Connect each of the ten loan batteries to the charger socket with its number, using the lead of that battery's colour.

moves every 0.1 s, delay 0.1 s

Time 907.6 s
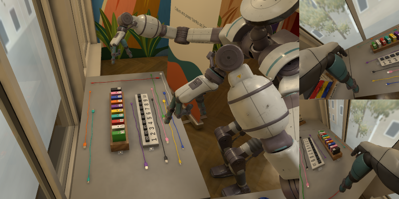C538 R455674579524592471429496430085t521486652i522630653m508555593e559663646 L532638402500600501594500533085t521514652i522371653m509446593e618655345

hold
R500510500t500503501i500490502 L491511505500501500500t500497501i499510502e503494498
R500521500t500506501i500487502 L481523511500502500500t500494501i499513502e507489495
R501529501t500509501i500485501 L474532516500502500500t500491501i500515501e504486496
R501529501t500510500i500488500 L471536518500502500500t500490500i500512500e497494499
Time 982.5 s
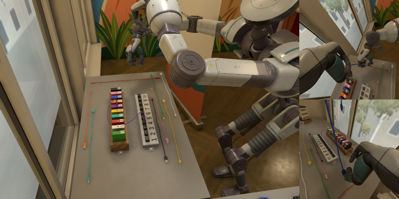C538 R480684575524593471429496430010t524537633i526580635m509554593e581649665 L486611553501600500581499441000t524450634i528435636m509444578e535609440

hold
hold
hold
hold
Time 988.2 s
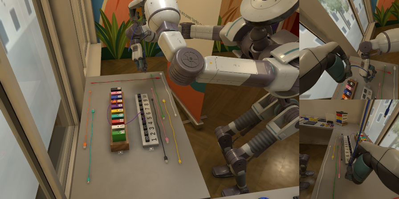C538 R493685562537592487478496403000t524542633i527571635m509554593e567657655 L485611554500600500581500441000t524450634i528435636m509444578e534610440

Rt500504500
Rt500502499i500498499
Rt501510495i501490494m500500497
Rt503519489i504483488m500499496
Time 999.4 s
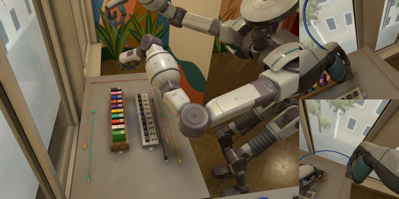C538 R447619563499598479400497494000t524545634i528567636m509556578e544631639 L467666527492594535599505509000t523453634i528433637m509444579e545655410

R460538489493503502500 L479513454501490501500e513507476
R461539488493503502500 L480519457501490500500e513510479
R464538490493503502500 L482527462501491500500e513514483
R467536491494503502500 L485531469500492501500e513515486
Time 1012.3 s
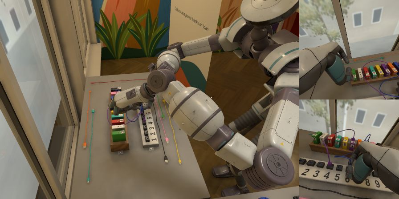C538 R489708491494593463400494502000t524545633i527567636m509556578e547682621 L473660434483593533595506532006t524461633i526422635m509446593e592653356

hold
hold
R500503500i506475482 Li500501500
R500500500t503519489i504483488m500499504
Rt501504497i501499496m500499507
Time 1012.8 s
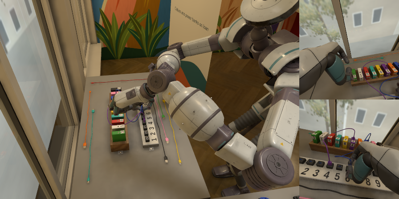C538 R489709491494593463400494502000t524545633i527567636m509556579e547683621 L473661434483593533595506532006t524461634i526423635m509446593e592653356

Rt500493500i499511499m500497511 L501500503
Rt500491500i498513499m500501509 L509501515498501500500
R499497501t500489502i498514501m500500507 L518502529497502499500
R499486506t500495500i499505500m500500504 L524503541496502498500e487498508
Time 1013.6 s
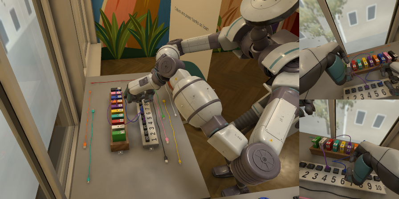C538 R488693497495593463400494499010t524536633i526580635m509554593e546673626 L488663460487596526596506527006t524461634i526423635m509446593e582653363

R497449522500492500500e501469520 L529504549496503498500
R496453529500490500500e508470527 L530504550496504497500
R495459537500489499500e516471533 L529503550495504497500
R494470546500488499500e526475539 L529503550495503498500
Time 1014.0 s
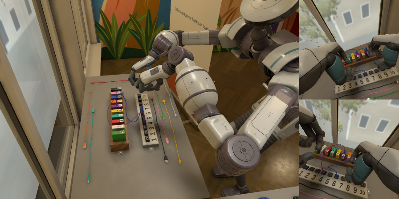C538 R487673509500593463401495486010t524537633i526580635m509554593e549661637 L501664481491598520598504521006t524461634i526423635m509446593e569653374

R493481552499487499500e533479541 L529503550495503498500
R493492556499487499500e538482541 L530504550495503498500e466487537
R492497558499488499500e539484538 L529505550495503498500e466466535
R492499558499489500500e538485533 L529506550495503498500e468450534
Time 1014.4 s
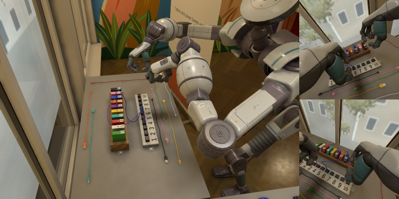C538 R484668531508593464405495468010t524537633i526580635m509554593e563652653 L514666502493599514598504517006t524461634i526423635m509446593e555647389

R493501557500489500500e535486528 L529511548495503497500e470446536
R493501557500488499500e531487523 L526521543496503497500e475458538
R493503556500488499500e526489518 L522532538496503497500e480471537
R492508555500487499500 L517542529497503498500e485493532
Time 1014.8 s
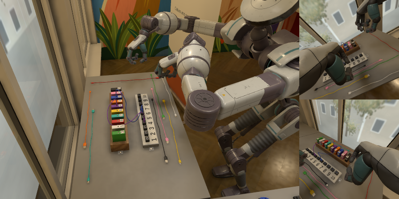C538 R482668556514593465412496452010t524537633i526580635m509554593e577647664 L525675521497600507599502513006t524461634i526423635m509446593e544629405

R493516553500487499500 L512549521497503499500e490515525
R493524547500487499500 L509555515498502498500e494530519
R494528540500487500500 L506554511498502499500e496529515
R496531530501489500500 L505555509498502499500e498530513
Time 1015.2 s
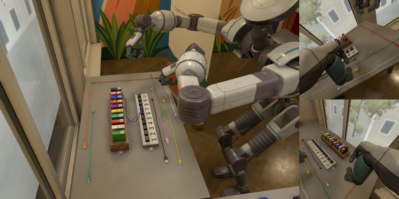C538 R479677576521592468423496436010t524537633i526580635m509554593e583647667 L529697528499600502600501510006t524461634i526423635m509446593e540637414

R497525520501492500500 L505551509e499527513
R498514510500495500500 L505542508499501499500
L504532505
L502517503
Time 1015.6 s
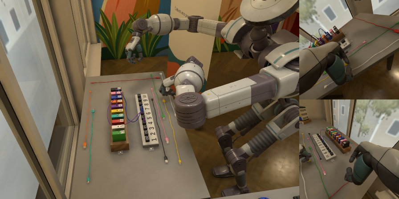C538 R479684582524592470429496430010t524537633i526580635m509554593e583649666 L531716531500600500600500508006t524461634i526423635m509446593e540648419

hold
hold
hold
L500500500499500500500
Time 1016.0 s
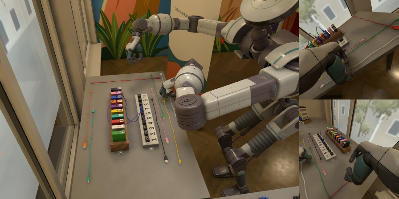C538 R479684582524592470429496430010t524537633i526580635m509554593e583649666 L531717531500600501600500508006t524461634i526423635m509446593e540649419

L500502500
L501504500
L501505500
L500505500
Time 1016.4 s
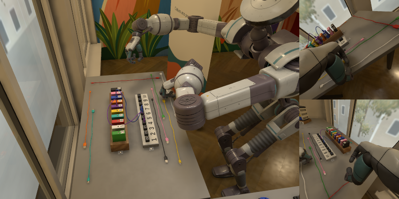C538 R479684582524592470429496430010t524537633i526580635m509554593e583649666 L532718531500600500600500508006t524461634i526423635m509446593e540650420

L500506500
L500506500
L500506500e500500500
L500505500
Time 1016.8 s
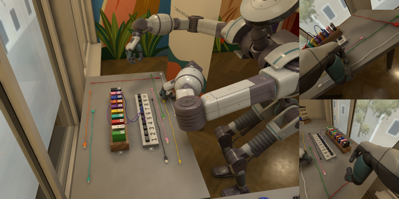C538 R479683582524592470429496430010t524537633i526580635m509554593e583649666 L531720531500600500600500508006t524461633i527424635m509446593e540651420

L500500500
Li500499501
L500500500
hold
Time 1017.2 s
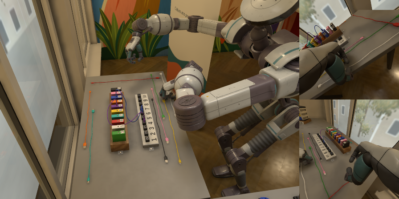C538 R479684582524592470429496430010t524537633i526580635m509554593e583649666 L531720531500600500600500508006t524461634i527424635m509446593e540650420

hold
hold
Lt500497500i500503500
Lt500495500i500505500
hold
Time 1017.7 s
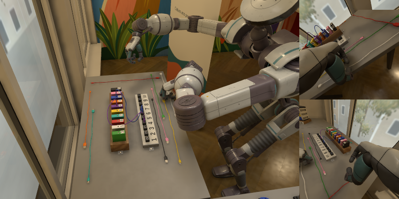C538 R479684582524592470429496430010t524537633i526580635m509554593e583649666 L531720531500600500600500508002t524458634i527426635m509446593e540650420

Lt500496500i501505500
Lt500497500i501505500
Lt500497500i501505500
Lt500496500i500505500
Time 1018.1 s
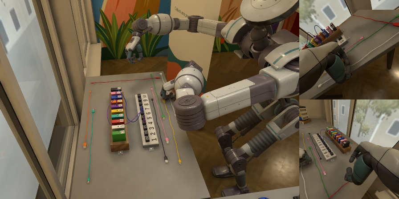C538 R479684582524592470429496430010t524537633i526580635m509554593e583649666 L531720531500600500600500508000t524454634i528432635m509446593e540650420

Lt500496499
L500501500t500496500i500504500
Lt500496499i501504499
Lt500495500i501504499
Lt500498499i500502499
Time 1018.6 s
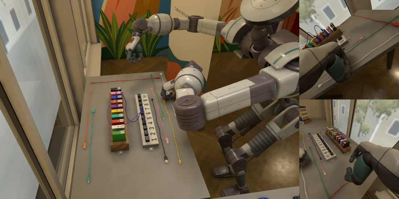C538 R479683582524592470429496430010t524537633i526580635m509554593e583649666 L531720531500600500600500508000t524451634i528435636m509446593e540650420

Lt501496497i501504497m500500497
L500498500t501493496i501507496m500501496
L500486500500501500500t501490494i502510494
L498472503500503500500t501489494m500500496
L495461509500507500500m500500496e495473501
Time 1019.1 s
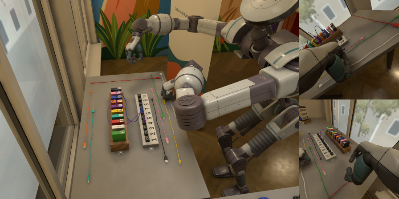C538 R479684582524592470429496430010t524537633i526580635m509554593e583649666 L531716531500600500600500507000t524451634i528435636m509446589e540647420

L492456515500510500500m500500496e494467503
L489452521500514500500m500500496e495466503
L487452524500516500500m500500496e496467504
L487452524500517500500m500500496e497469504
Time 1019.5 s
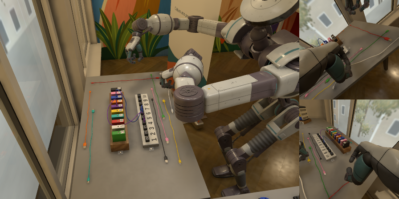C538 R479683582524592470429496430010t524537633i526580635m509554593e582649666 L528697538500600500600500490000t524451634i528435636m509446584e537633421

L487452524501517500500m500500497e499472504
L487451524501517500500m500499497e499474504
L487451523501516500500e499475505
L489452520501515499500m500498499e500477506
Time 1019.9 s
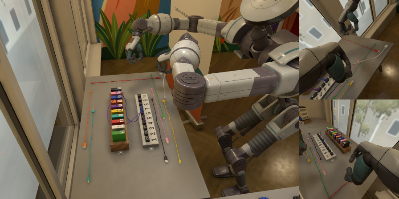C538 R479684582524592470429496430010t524537633i526580635m509554593e582650666 L522677548500600499594500466000t524451634i528435636m509445580e537622424

L490448517501514500500e502473504
Re501499500 L493447513501513500500e503474503
Re500502500 L495447509501512500500e503476502
Re499503500 L498451505500510500500e503480500
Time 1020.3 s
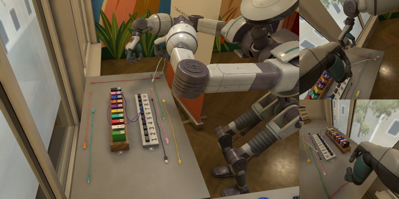C538 R479684582524592470428496430010t524537633i526580635m509554593e583649666 L518655555500600500585500448000t524451634i528435636m509444579e537611425

L493451502500507500500e504477499
L483460499
R501500498 L473466498
R500500495 L469470498
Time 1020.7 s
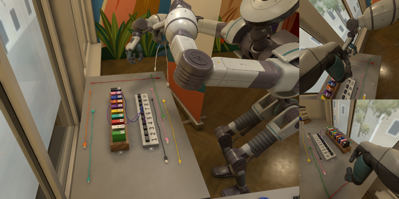C538 R479683582524592470429496430010t524537633i526580635m509554593e582649666 L513636556500600499580500441000t524451634i528435636m509444579e539603426

R501501492 L469472498
R502501490 L469473498
R502501489 L469474498e501489507
R502501490 L470476498e501489507
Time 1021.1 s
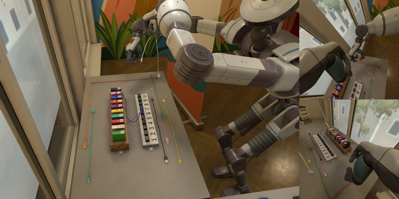C538 R479684578524592470428496430010t524537633i526580635m509554593e581650666 L500624555501600500581499441000t524451634i528435636m509444579e539599429

R501501491 L470477498e501491507
R501501493 L469480498e500492510
R501500495 L474484498
R500499498 L486491499
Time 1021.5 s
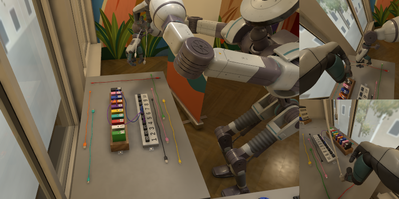C538 R480684575524592470429496430010t524537633i526580635m509554593e581650665 L487614554501600500581499441000t524451634i528435636m509444579e539595433

hold
hold
hold
R500500500
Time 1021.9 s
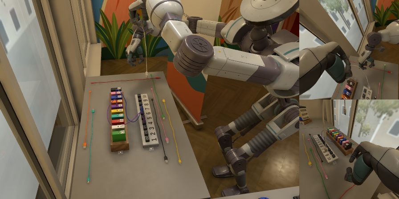C538 R480684574524592470429496430010t524537633i526580635m509554593e581650665 L485613554500600500581500441000t524451634i528435636m509444579e539595434

hold
hold
L500499500
hold
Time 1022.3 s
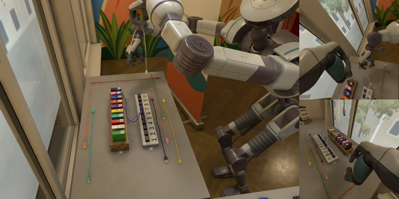C538 R480684574524592470429496430010t524537633i526580635m509554593e581650665 L485613554500600500581500441000t524451634i528435636m509444579e539595434

hold
hold
hold
hold
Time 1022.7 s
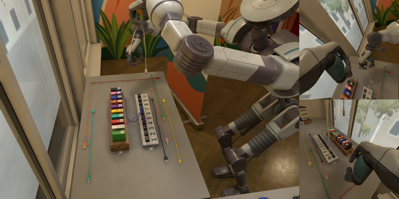C538 R480684574524592470429496430010t524537633i526580635m509554593e581650665 L485613554500600500581500441000t524451634i528435636m509444579e539595434

hold
hold
hold
hold
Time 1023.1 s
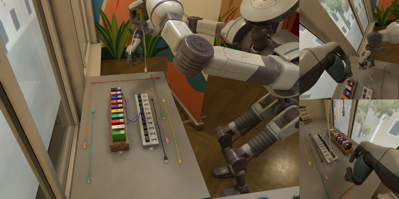C538 R480684574524592470429496430010t524537633i526580635m509554593e581650665 L485613554500600500581500441000t524451634i528435636m509444579e539595434

hold
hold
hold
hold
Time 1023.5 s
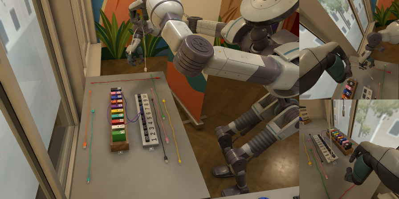C538 R480684574524592470429496430010t524537633i526580635m509554593e581650665 L485613554500600500581500441000t524451634i528435636m509444579e539595434

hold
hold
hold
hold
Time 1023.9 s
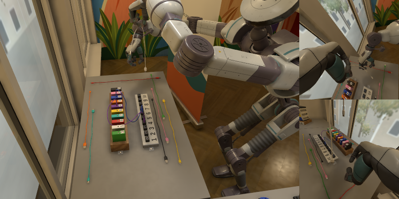C538 R480684574524592470429496430010t524537633i526580635m509554593e581650665 L485613554500600500581500441000t524451634i528435636m509444579e539595434

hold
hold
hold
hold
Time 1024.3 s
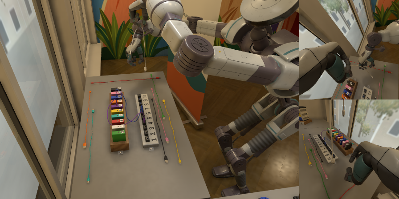C538 R480684574524592470429496430010t524537633i526580635m509554593e581650665 L485613554500600500581500441000t524451634i528435636m509444579e539595434

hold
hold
R504500493500497500500
R509499486500493499500
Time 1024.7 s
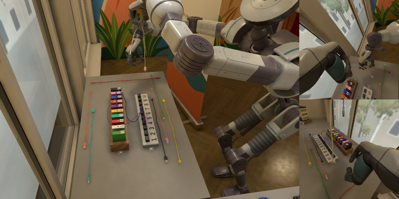C538 R480684574524592470429496430010t524537633i526580635m509554593e580650665 L485613554500600500581500441000t524451634i528435636m509444579e539595434

R512499481499490499500
R514499480499489499500
R518500481500491499500
R519499484500495499500
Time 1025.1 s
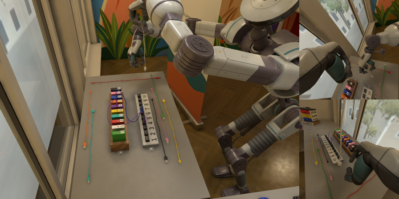C538 R486684566529592473439496421010t524537633i526580635m509554593e577653662 L485613554500600500581500441000t524451634i528435636m509444579e539595434

R517499489
R513499493
R507500497
R502500499
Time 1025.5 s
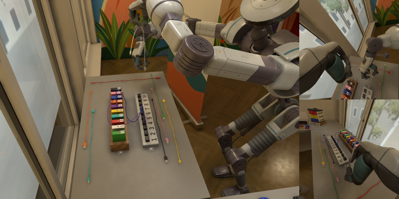C538 R493683562530592474441497419010t524537633i526580635m509554593e579652664 L485613554500600500581500441000t524451634i528435636m509444579e539595434

hold
hold
hold
R500499501t500499500
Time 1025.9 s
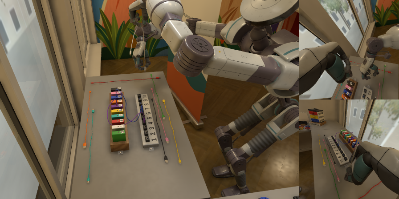C538 R493683562530592474441496419010t524537633i526580635m509554593e579652664 L485613554500600500581500441000t524451634i528435636m509444579e539595434

R499499502t500503500i500496500
Rt500504500
R500500501i500495500
Rt500503500i501495500
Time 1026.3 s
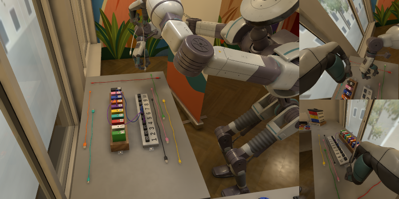C538 R492683562530592474441496419005t524540633i526576635m509554593e579652664 L485613554500600500581500441000t524451634i528435636m509444579e539595434

Rt500503500i501495500
Rt500503500i501495500
R500500500500499500500t500503500i500495500
Rt500504500i500495500
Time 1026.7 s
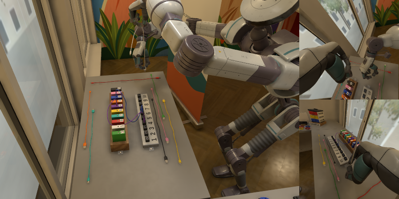C538 R493683563531592474442496419000t524543634i527570635m509554593e579652664 L485613554500600500581500441000t524451634i528435636m509444579e539595434

Rt500504500i500495500
Rt501503498i501497498
Rt502512493i503489493m500500497
Rt503520488i504482487m500499496
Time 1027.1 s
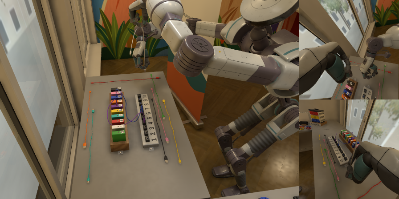C538 R493683563531592474442496419000t525545633i528567635m509554592e579652664 L485613554500600500581500441000t524451634i528435636m509444579e539595434

Rt503524486i504478485
Rm500500496
Rm500500496
Rt505524486i505477484m500500496
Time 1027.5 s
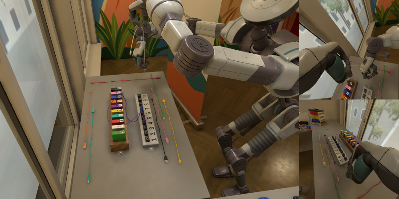C538 R493683563531592474442496419000t523546633i528568636m509554587e579652664 L485613554500600500581500441000t524451634i528435636m509444579e539595434

Rm500500496
R499498501500501500500 L500501499501500500500
R498490509501503501500i505476483m500500496 L501506492504496499500
R496479517503506502500 L502511484507491497500
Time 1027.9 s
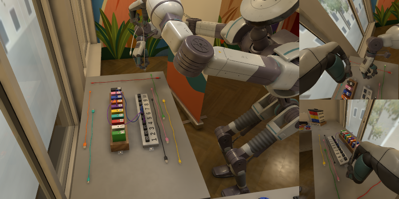C538 R492681564530592474441497420000t523546633i528567636m509554582e580651664 L485614553500600502582501443000t524451634i528435636m509444579e539596431

R495470522504508502500 L502514478510487496500
R495466524504508502500t505525485m500501498e510479509 L503516476511486496500
R495465524504509502500 L503517475511486496500
R495464523505510502500 L503517476511486495500e508518466
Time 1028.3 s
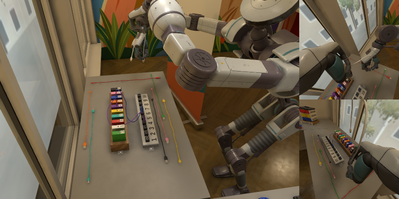C538 R489668574524594476431499428000t523546634i528567637m509554579e584643668 L487620544504598518592504460000t524451634i528435636m509444579e541605418

R495462520505510502500m500502499 L502517478511486495500
R495461518505510502500 L503518480511487496500
R495460515505510502500 L502519485512488496500
R495459513506510503500 L501518490513488496500
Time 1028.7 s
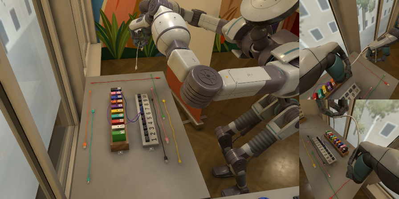C538 R487651582517596479421501439000t523546634i528567637m509556578e585638669 L488627536504593535598503479000t524451634i528435636m509444579e544614406

R496458510506511503500 L500518496514489497500
R496458507506511503500 L499517502515490498500
R497457503506511503500 L499517508516491498500
R497457499506511502500e480489490 L497518513516492499500e502532495
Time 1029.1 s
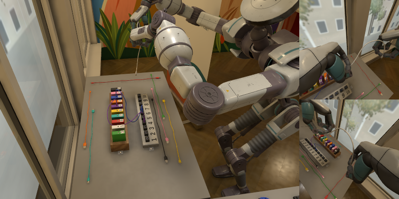C538 R485633585510598485412502453000t523546634i528567637m509556578e580635667 L487634538501583555600502495000t524451634i528435636m509444579e546627400

R497457495506512502500 L497518519517493500500
R498457492506511503500 L497517523518494500500
R499458489506511503500 L496517524518495501500
R499459486505511503500 L496518524517494501500
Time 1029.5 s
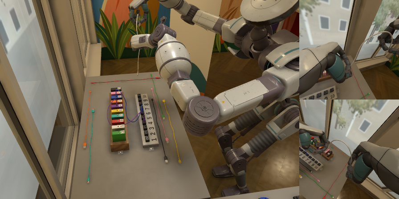C538 R484615583504600492405502468000t523546634i528567637m509556578e569629661 L486641547495567574600502505000t524451634i528435636m509444579e546643403

R500461483505510502500 L496518525517494501500e502548515
R500464483505509502500 L497516525517495501500e503548518
R500470484505508502500e477479481 L497514521515495501500e505544518
R501477487504506502500e486478487 L498511517512496500500e505537516
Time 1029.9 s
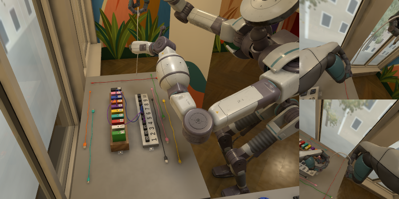C538 R483600576501600498402500482000t523546634i528567637m509556578e557621652 L484647558489548587599501513000t524451634i528435636m509444579e547662410

R501487492502503501500e494486494 L499507510507498500500e504522510
R501496498 L500503504503499501500e502510504
Le501502500
hold
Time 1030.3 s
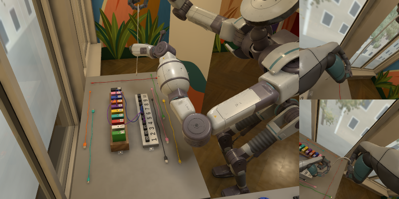C538 R484597575500600500401500485000t523546634i528567637m509556578e556618650 L483648560486542590599501515000t524451634i528435636m509444579e548667412

hold
hold
Lt501490495
Lt501497497i501502497m500501504
